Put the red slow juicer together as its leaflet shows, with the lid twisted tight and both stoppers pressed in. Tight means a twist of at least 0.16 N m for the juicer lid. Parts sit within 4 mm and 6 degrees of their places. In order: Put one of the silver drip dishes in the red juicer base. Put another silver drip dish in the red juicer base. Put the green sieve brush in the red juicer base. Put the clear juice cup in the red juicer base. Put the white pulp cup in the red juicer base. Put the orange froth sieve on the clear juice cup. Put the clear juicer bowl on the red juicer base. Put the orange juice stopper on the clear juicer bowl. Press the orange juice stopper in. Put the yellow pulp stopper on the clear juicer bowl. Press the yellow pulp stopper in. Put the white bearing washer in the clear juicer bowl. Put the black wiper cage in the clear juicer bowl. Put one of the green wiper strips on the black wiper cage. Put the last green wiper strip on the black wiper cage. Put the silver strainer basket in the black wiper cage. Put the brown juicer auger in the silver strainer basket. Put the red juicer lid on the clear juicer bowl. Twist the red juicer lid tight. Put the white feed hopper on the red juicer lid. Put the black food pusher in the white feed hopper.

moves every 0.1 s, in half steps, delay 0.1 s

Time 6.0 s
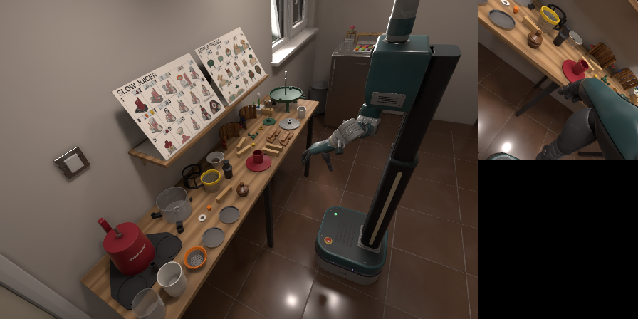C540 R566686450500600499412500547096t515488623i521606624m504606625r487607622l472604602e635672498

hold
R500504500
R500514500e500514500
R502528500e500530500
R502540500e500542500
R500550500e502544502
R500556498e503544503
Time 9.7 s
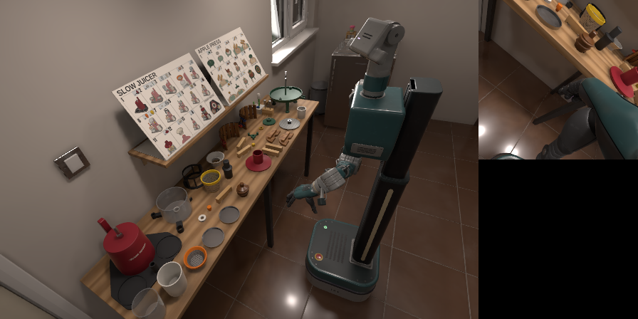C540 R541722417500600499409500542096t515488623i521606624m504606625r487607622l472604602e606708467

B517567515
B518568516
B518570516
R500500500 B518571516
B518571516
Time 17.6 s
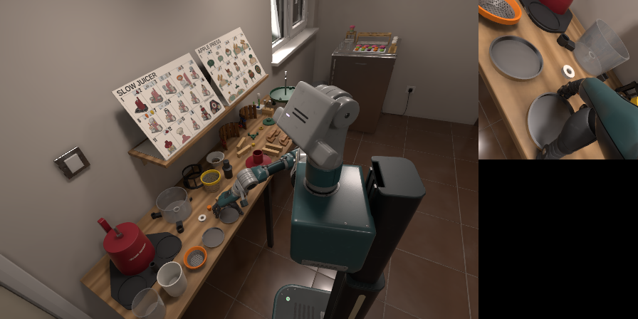C540 R463724423501600500400501500096t515490624i523600625m506604625r490540566l479538560e562672458

Rt500499500i501500500m500495500
Rm500495500
Rm500495500
Rm500495500
Rt500505501i500498500m500499500
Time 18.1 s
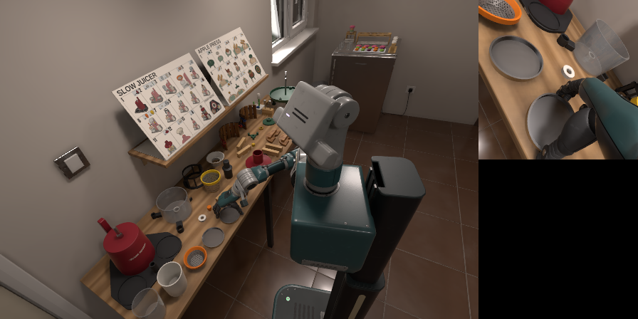C540 R463724423501600500400501500096t515488623i524600625m506597625r490540566l479538560e562672458

Rt500511503i499496501m500498500r500500499l500501499
Rt500516503i499493501m500495500r500500497l501500497
Rt500517503i499492501m500492500l501500497
Rm500491501r500500497l501500497
Ri500492502r500500497l501500497
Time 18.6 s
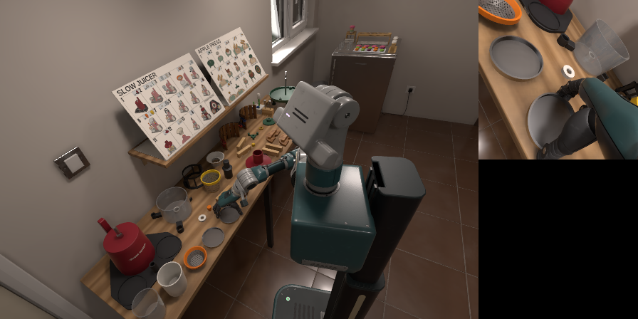C540 R463724423501600500400501500091t515492624i524598625m506598625r490540563l479539557e562672458

Rr500500497
Rr500500497l500500498
hold
Rt499515503i499492501m501491500r500501497l500501498
R503500497
hold
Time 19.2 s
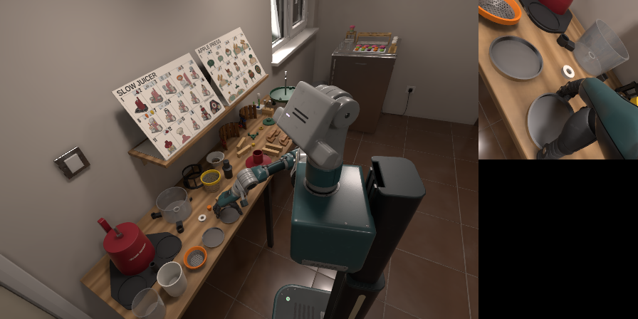C540 R463724423500600500400500500091t515491624i524598626m506597626r491541558l479540553e562672458

Rt500516503i499493501r499501498l500501499
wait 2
R501488496t501516503r500502499l500501499
R499474496500502502500
R492460492500508502500
R479454485500516500500
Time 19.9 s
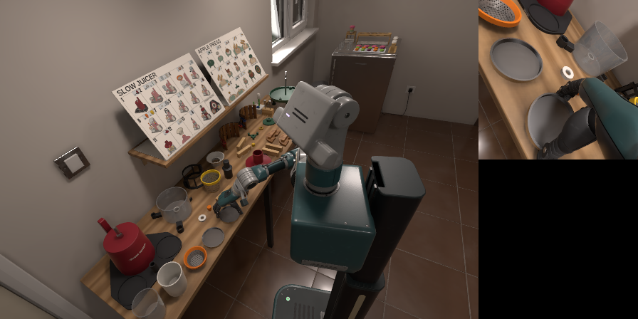C540 R463721423500600500400500501091t515492624i524598626m506598626r490543556l478542551e562671459

R447458470502524500500
R418466453500530500500
R397476440500532500500
R389480436500532498500
R386484434502532498500
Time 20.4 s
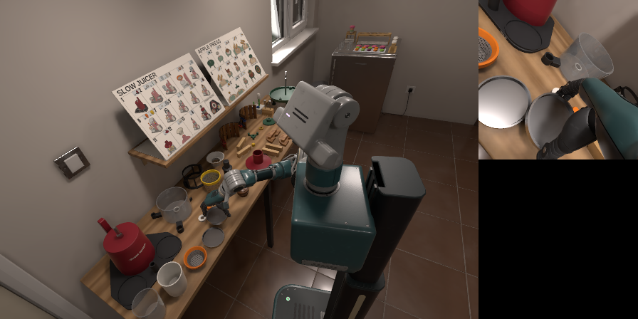C540 R445713413500600500403500524091t515492624i524598626m506598626r490543556l478542551e534690444

R388486434502534500500
R388490432502534500500
R388492434500534500500
R389496436500534500500
R397504440502532502500
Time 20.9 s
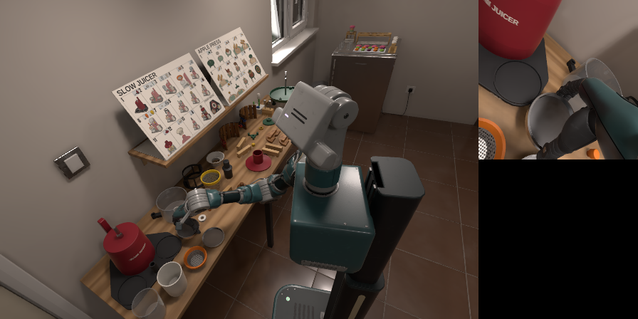C540 R416710397502600500414502551091t515492624i524598626m506598626r490543556l478542551e500693419

R419518451502530502500e427476431
R444530467502524502500
R472536486502516502500
R491534494500508502500
R502522498
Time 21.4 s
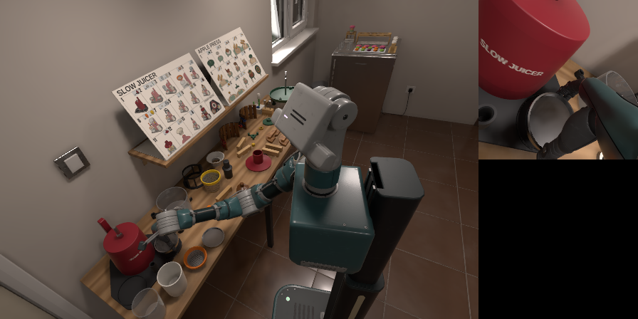C540 R400716388502600501427501568091t515492624i524598626m506598626r490543556l478542551e490689407

hold
hold
R500500498
hold
Re488482524
Re479466549
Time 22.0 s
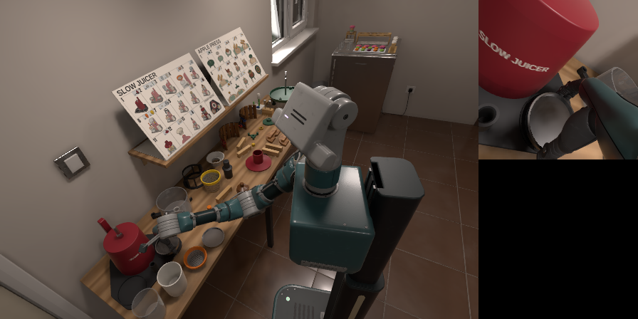C540 R400718387501600500427501568091t515492624i524598626m506598626r490543556l478542551e490689408

Re474454560
Rt501515503m499491500e473450556
R500496498e472444551
Re472442545
Re470438541
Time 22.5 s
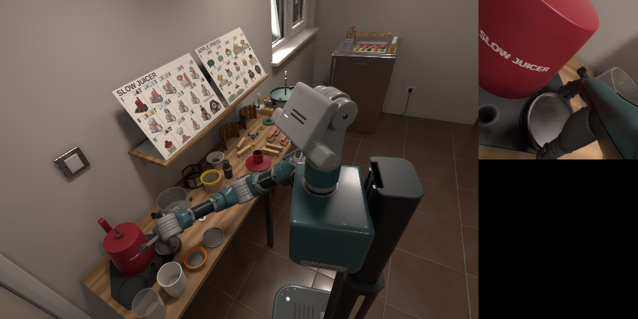C540 R400718388501600500427501568091t516492624i524598626m505597626r490543556l478542551e483676422

Re472436535
Re471434530
Re472432524
R500496498t499515503e471430518
R500496498500500500500e473432510
